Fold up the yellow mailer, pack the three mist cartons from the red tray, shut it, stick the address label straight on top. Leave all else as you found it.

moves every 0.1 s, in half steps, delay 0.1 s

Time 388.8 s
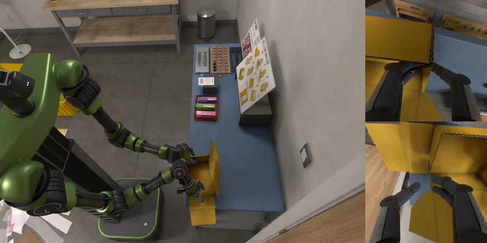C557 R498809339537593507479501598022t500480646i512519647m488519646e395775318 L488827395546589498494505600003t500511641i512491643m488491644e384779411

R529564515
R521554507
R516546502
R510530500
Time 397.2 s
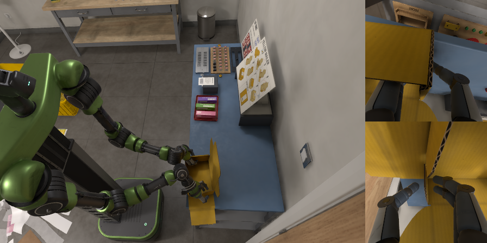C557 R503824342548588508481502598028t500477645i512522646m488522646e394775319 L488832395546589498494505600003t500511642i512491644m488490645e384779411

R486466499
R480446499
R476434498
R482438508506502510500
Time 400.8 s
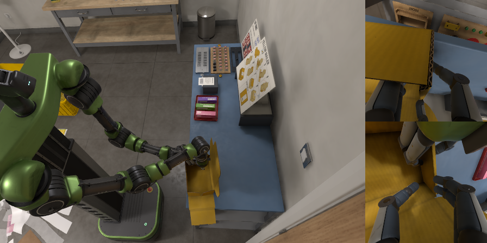C557 R501817389504591542499458591029t500477646i512523646m488523646e423753339 L488832395546589498494506600003t500511642i512491644m488491645e383779411

R497518495
R497520495i500498501
R497520495m500497501
Ri500496501
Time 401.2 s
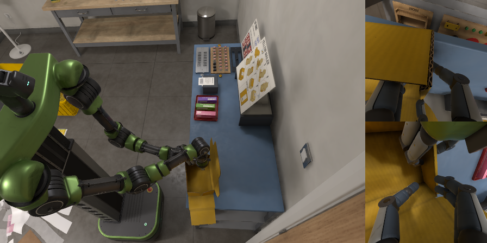C557 R501817389504590543499457590031t500477646i512525647m488525646e424753339 L488832395546589498494505600003t500511642i512491645m488491645e384779411

R497520497i500495500m500495500
Ri500493500m500494500
Rm500493499
Ri500492499m500492499
Ri500491499m500492499
Rm500491499
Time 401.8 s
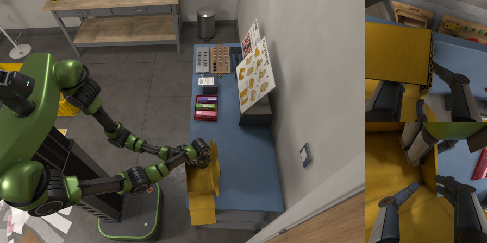C557 R501817389504590544498456590031t500477646i512525647m488525647e424754338 L488832395546589498494505600003t500511642i512491645m488491645e384779411

Ri500491499
R497524495i500490499m500491499
R497528495494500501500m500490499
R497530493i500490499
R496532493i500489498m500490498
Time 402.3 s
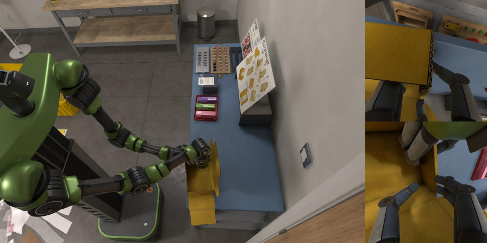C557 R501817389504590544498456590031t500477646i512525647m488524647e424754338 L488832395546589498494505600003t500511642i512491645m488490645e384779411

R496534493m500489498
R496536493i500488498
Ri500487498m500488498
hold
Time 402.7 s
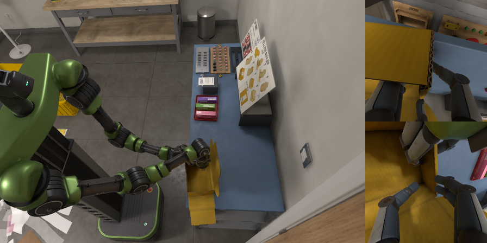C557 R501817389504589545497455589031t500477646i512525647m488525647e424754338 L488832395546589498494505600003t500511642i512491645m488490645e384779411

Ri500486498
Rm500487498
Ri500485498m500486497
Ri500484498
Ri500484497
R496534493i500483497m500485497
R495528495
R497520497i500482497
R497516497m500484497
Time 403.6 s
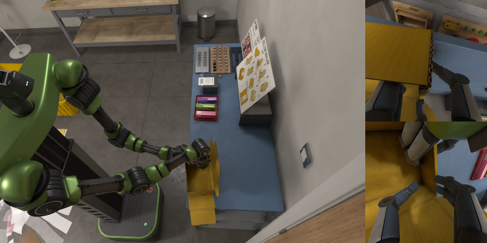C557 R501817389503589545497455589030t500477646i512524647m488524647e424754338 L488832395546589498494505600003t500511642i512491645m488490645e384779411

R497512497m500485496
R497512495i500484496
hold
R496514493m500488496
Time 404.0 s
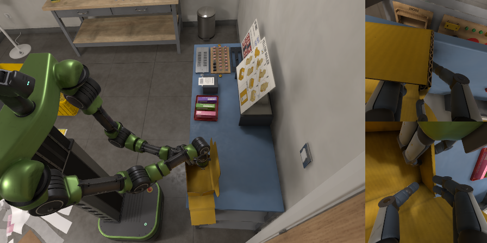C557 R501817390503590544498456590027t500477646i512521647m488520647e424753339 L488832395546589498494506600003t500511642i512491645m488490645e384779411

Rm500489496
Ri500487496
R496514491m500490496
Lt500486493i500515493m500514494
Ri500488497m500491497 Lt500491496i500511495m500510496
Ri500489497m500492497 Lt500494498i500508497m500507498
Lt500496499i500507497m500505498
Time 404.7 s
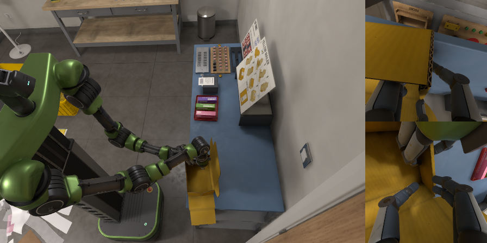C557 R501817390503590543498457590026t500477646i512520647m488519646e424753339 L488832395546589498494506600004t500511642i512490645m488490646e384779411

Ri500490497m500493498 Lt500498500i500505498m500504499
Lt500499500i500504498m500503499
Rm500493498 Lt500499500i500504499
Rm500494498 Lt500499500i500503499m500502499
Ri500490497 Lt500500501
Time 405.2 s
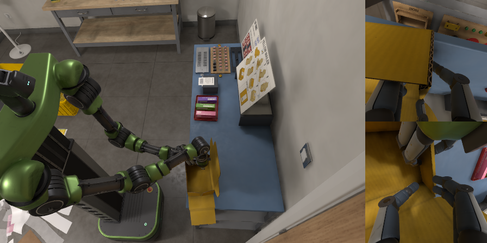C557 R501817390503590543498457590027t500477646i512521647m488520646e424753339 L488832395546589498494505600006t500513643i512490645m488489646e384779411

Rm500494498
Ri500490497 Li500503499m500501500
R496516493m500495499 Li500502499
R496520493i500490497 Lt500500499
R496524493
R496528493m500495499 Li500502500
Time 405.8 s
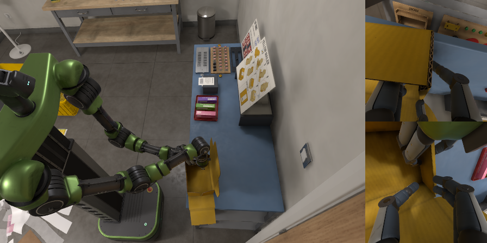C557 R501817390503590543498457590027t500477646i512522646m488521646e424753339 L488832395546589498494505600007t500513644i512489645m488489646e384779411

R496530491i500490497m500495499 Lm500503499
R496532491m500495500
R496532493m500495500 Lt500500501
Ri500489498
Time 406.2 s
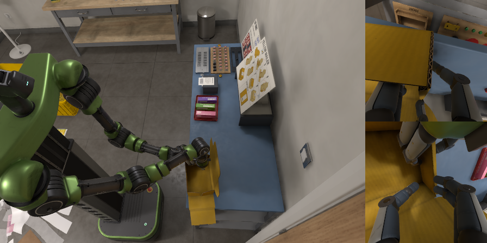C557 R501817390504590544498456590029t500477646i512523646m488522646e424753339 L488832395546589498494505600008t500514643i512489646m488489646e384779411

hold
Ri500488498 Lt500499500
Rm500494501 Lm500503499
hold
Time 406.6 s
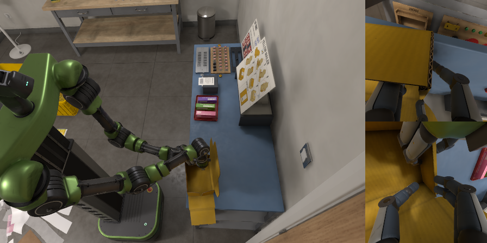C557 R501817389504589545497455589029t500477646i512523646m488522646e424753338 L488832395546589498494505600008t500514644i512489646m488489646e384779411

hold
R497526495i500487498 Li500501500m500502500
R497524497 Li500501500m500499500
Ri500486498 Lt500502500i500498500m500498500
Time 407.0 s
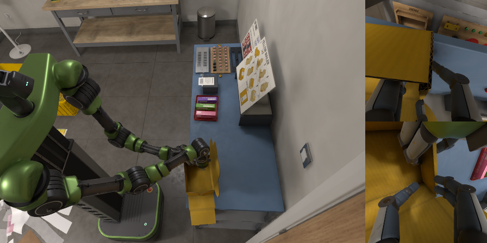C557 R501817389504589545497455589029t500477646i512524646m488523646e424753338 L488832395546589498494505600008t500514644i512489646m488489647e384779411

R497524497 Lt500503500i500497500m500497500
Lt500505500i500496500m500496500
R497524495494502501500i500487498m500495501 Lt500507501i500492500m500492500
Li500493500
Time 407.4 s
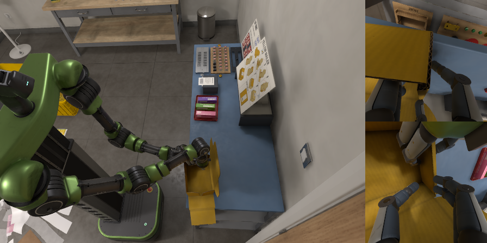C557 R501817390503590544498456590028t500477646i512522647m488521646e424753338 L488832396545589498494505600015t500517644i512485646m488485647e384779411

hold
Rm500496500
Ri500487497 Lt500501500
hold
Li500499500
Rm500497500
hold
L500492500494504501500
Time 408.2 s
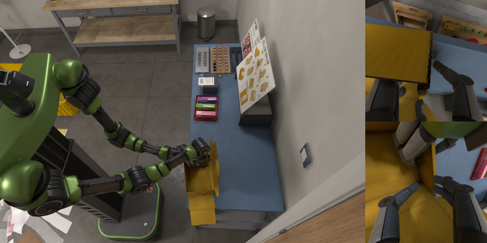C557 R501817390504589545498456590028t500477646i512522647m488521647e424753338 L488832396546589498494505600027t500522645i512479646m488479647e384779411

L500476502483512504500
Rm500498500 L499464506473516508500
L499456506467518511500
Ri500488497 L499456506466516514500
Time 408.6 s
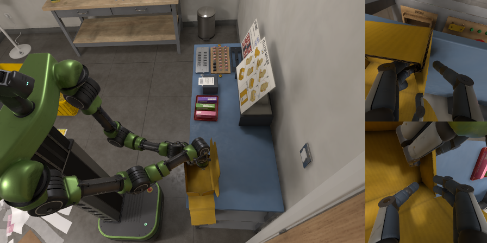C557 R501817390504589545498456590028t500477646i512522647m488521647e424753338 L487828396543589486500515599027t500522645i512478646m488479647e382779413

Ri500488496 L499458504465516516500
L499460504466512521500
Rm500498500 L498462501469510526500
Rm500498500 L497464503473508528500
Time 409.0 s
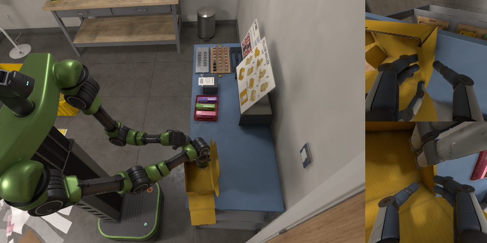C557 R501817390504590544498456590028t500477646i512522646m488522646e424753338 L487821396532588465505535594027t500522645i512478646m488479647e384779414

Ri500487497 L498468508477506529500
L496474516479504528500
Rm500499501 L494482523481504526500
L494494525485502521500
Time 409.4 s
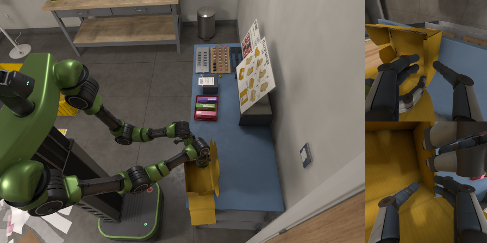C557 R501817390504590544498456590028t500477646i512522646m488522646e424753338 L486816397516586452502548588027t500522645i512478646m488479647e392778415

L495506519
L498512510496500507500
R495524495
hold
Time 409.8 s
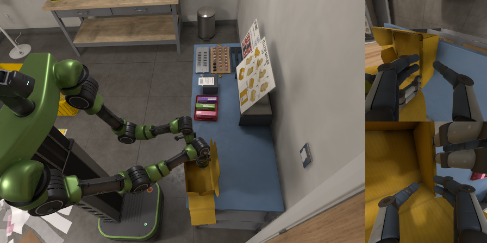C557 R501817390503590544498456590029t500477646i512523646m488522646e424753338 L485816400509584447498553585027t500522645i512478646m488479647e396777416

hold
Ri500486498
hold
Rt500501500i500494500m500499501
Rt500506498i500495499m500496499 L500506498
Rt500506498i500495499m500495499 L501510496
R497518497i500495499 L500514498
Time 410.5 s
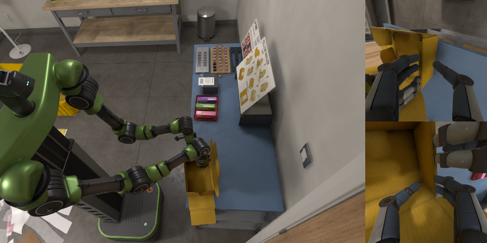C557 R501817389503590544498456590027t500480645i512524646m488523647e424753338 L485817400509585447498553585027t500522645i512478646m488479647e396777416

R497512497 L500514498
R496506499494502501500 L500514500
R496500499 L500514502
R496494499m500495499 L498514501
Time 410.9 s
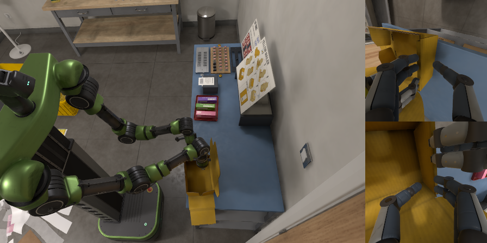C557 R501817389504590543498457590023t500483644i512523646m488523646e424753338 L485818400509584447498553585028t500522645i512476646m488478647e396777416

R497486495 Li500503501
R499470479 Li500505501
R499458461497500497500t500502500i500497500m500497500 Li500506500m500504499
R495460441490498489500t500503500i500497500m500497500 Li500507500m500504500
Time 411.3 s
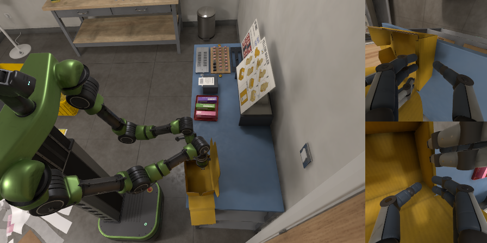C557 R501814388504591542499458591019t500483644i512519645m488519646e423754339 L485819401509584446499554584030t500522645i512474647m488476647e395777416

R492470428480496481500t500498501i500501501m500501501 Li500508500m500505500
R488480421472494473500t500495502 Li500509500
R486486419468494470500 Lm500505499
R486490419465494467500 Li500509499m500505499
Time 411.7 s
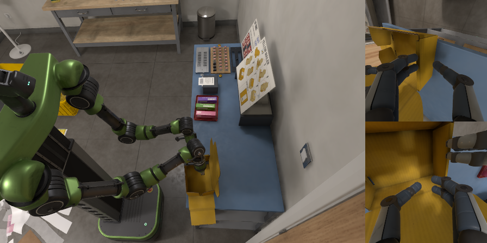C557 R500809376513594532492469595021t500481645i512519646m488519646e417760334 L485818400509584446499554584029t500522645i512475647m488477647e395777416

R486490419465494465500t500499500 Li500510498m500505499
R486490419465492465500 Lm500505499
R487492417467492467500 Li500510498
R494502414475496476500 Lm500505499
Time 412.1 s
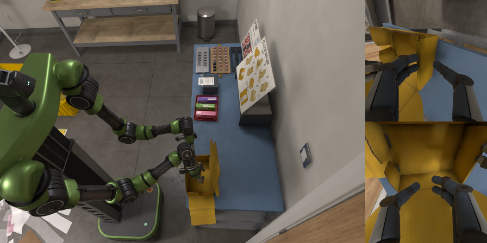C557 R498808362531594514484490598023t500479645i512519646m488519646e406768329 L485818400509584446499554584028t500522645i512476647m488478647e396777416

R503514410485498486500 Li500510498m500505499
R510524408 Lm500505499
R513526413 Li500511498
R509520436 Li500511499
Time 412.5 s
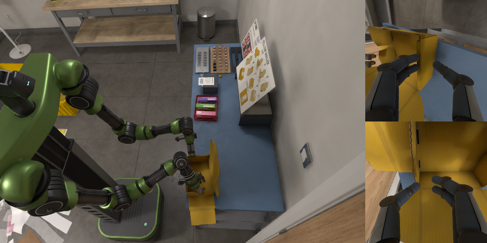C557 R499810347539592506482501598023t500479645i512519646m488519646e399773323 L485818400509584446499554584028t500522645i512477646m488478646e396777416

Lm500505500
hold
hold
Li500511498
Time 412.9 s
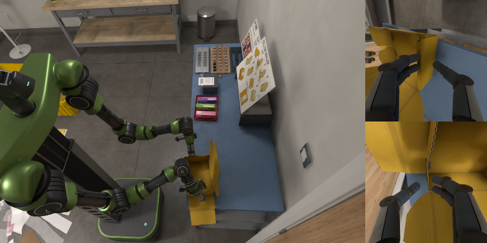C557 R500812341539592506482501598023t500479645i512519646m488519646e397774320 L485818400509584446499554584027t500522645i512477647m488479647e396777416

Lm500505499
hold
Li500512498
R500500502
R501500502
Lm500504499
Li500512497
